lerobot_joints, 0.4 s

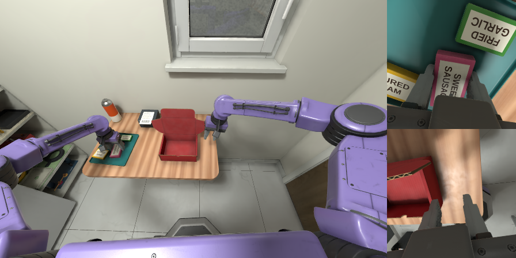R joints 107 35 64 96 -51 -75 79, 520 -103 137, 1 17 -98, -7 -98 -17, 36. L joints 93 57 60 76 -60 -75 40, 547 421 20, 0 0 -100, 4 -100 0, 51. Torso joints 722. Base. Camera 127 -3 674, 64 -3 -77, -4 -100 0
{"right_j1.pos": 106.6, "right_j2.pos": 34.9, "right_j3.pos": 63.7, "right_j4.pos": 96.4, "right_j5.pos": -51.4, "right_j6.pos": -75.1, "right_j7.pos": 79.4, "right_grip.pos": 39, "left_j1.pos": 92.9, "left_j2.pos": 57.1, "left_j3.pos": 59.9, "left_j4.pos": 75.8, "left_j5.pos": -60.1, "left_j6.pos": -75.2, "left_j7.pos": 39.6, "left_grip.pos": 55, "t1.pos": 722.1, "forward.pos": 0.0, "left.pos": 0.0, "turn_left.pos": 0.0}

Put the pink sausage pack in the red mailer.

{"right_j1.pos": 106.6, "right_j2.pos": 35.0, "right_j3.pos": 63.6, "right_j4.pos": 96.6, "right_j5.pos": -51.4, "right_j6.pos": -75.0, "right_j7.pos": 79.3, "right_grip.pos": 39, "left_j1.pos": 99.4, "left_j2.pos": 58.5, "left_j3.pos": 59.1, "left_j4.pos": 82.4, "left_j5.pos": -58.7, "left_j6.pos": -80.9, "left_j7.pos": 45.4, "left_grip.pos": 53, "t1.pos": 722.2, "forward.pos": -0.1, "left.pos": 0.0, "turn_left.pos": 0.0}
